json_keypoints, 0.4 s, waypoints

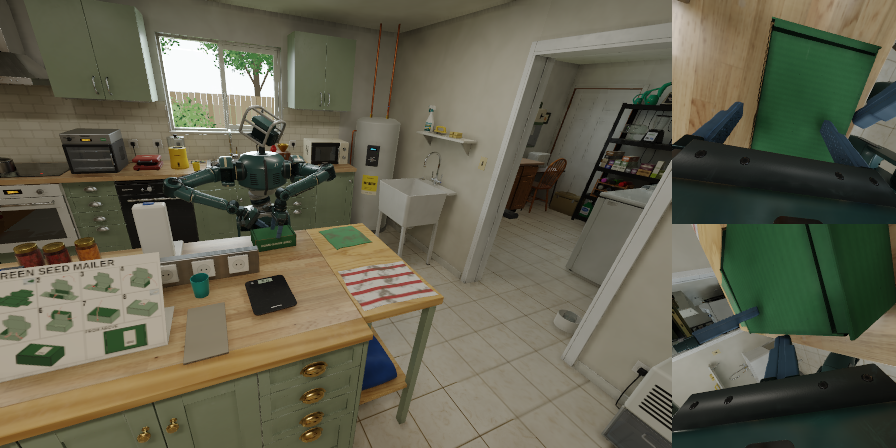R 330 -40 67, 13 80 -59, -10 -58 -81, 0. L 440 -6 86, 5 -21 -98, -100 -7 -4, 108. Base. Camera 1798 -252 770, -83 37 -42, 37 92 6
{"right": {"points": [314.2, -135.0, 138.6, 330.6, -33.7, 75.5, 328.7, -45.4, 59.4]}, "left": {"points": [433.9, 18.9, 203.3, 376.1, -10.9, 83.7, 503.9, -1.9, 88.5]}, "base": [0.0, 0.0, 0.000]}

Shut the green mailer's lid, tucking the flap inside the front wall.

{"right": {"points": [319.5, -169.8, 203.0, 338.7, -60.1, 151.9, 333.5, -89.3, 111.6]}, "left": {"points": [437.5, 48.6, 271.9, 397.8, 4.2, 158.8, 482.3, 28.8, 153.7]}, "base": [-0.2, -0.1, 0.000]}
